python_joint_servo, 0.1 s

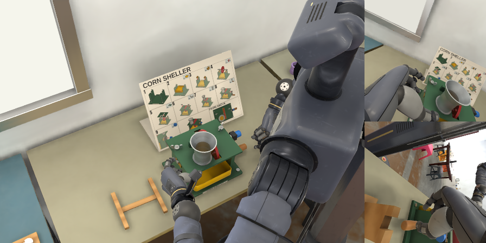R joints -53 43 7 122 91 -55 -145, 200 -236 898, 53 30 -79, -50 87 0, 17, tips 15 24 125, 15 69 125, 6 44 74, -10 40 66, -21 39 60. L joints 10 64 -57 131 6 -14 106, 349 69 1042, -7 -86 -50, -100 9 -1, 54, tips 14 0 125, 15 -94 126, 6 -44 74, -10 -41 66, -21 -39 60. Torso joints 859. Base. Camera 65 708 2071, 27 -59 -76, -90 -43 1
right.servo_j([-0.924, 0.757, 0.130, 2.124, 1.594, -0.960, -2.527])
right.gripper.move(0.017)
right.move_thumb(0.015, 0.024, 0.125)
right.move_index(0.015, 0.069, 0.125)
right.move_middle(0.006, 0.044, 0.074)
right.move_ring(-0.010, 0.040, 0.066)
right.move_little(-0.021, 0.039, 0.060)
left.servo_j([0.174, 1.113, -0.993, 2.283, 0.110, -0.241, 1.856])
left.gripper.move(0.054)
left.move_thumb(0.014, 0.000, 0.125)
left.move_index(0.015, -0.094, 0.126)
left.move_middle(0.006, -0.044, 0.074)
left.move_ring(-0.010, -0.041, 0.066)
left.move_little(-0.021, -0.039, 0.060)
torso.move(0.859)
base.move(0.000, 0.000, 0.000)

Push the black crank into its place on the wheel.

right.servo_j([-0.784, 0.802, 0.064, 1.987, 1.677, -1.067, -2.673])
right.move_thumb(0.016, 0.024, 0.125)
right.move_ring(-0.010, 0.040, 0.067)
left.servo_j([0.172, 1.114, -0.991, 2.283, 0.109, -0.239, 1.857])
left.move_thumb(0.015, 0.000, 0.125)
left.move_index(0.015, -0.093, 0.125)
